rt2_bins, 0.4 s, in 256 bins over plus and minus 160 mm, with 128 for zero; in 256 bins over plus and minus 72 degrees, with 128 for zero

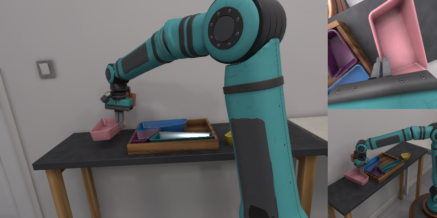R 543 442 84, 3 13 -99, 20 97 13, 4. Camera -272 198 348, 97 5 -25, 3 -100 -9

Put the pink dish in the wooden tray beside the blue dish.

0 129 92 140 127 128 178 255
